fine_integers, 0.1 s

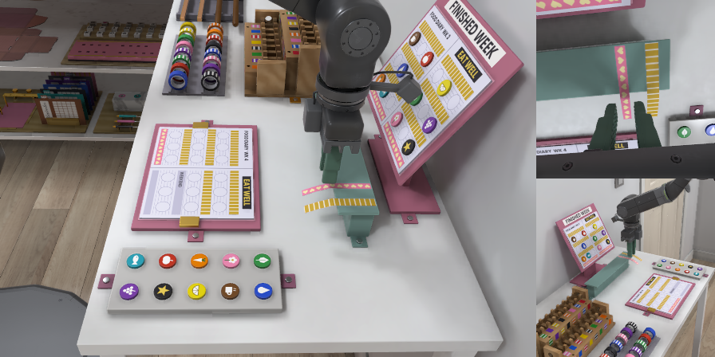R 692 -107 104, 0 0 -100, -15 -99 0, 19. Camera 482 -629 564, 17 73 -66, 98 -18 5
69214,-10704,10383,-31322,2395,-16,1901

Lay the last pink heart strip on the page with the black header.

69220,-10673,10428,-31339,2250,-43,1901
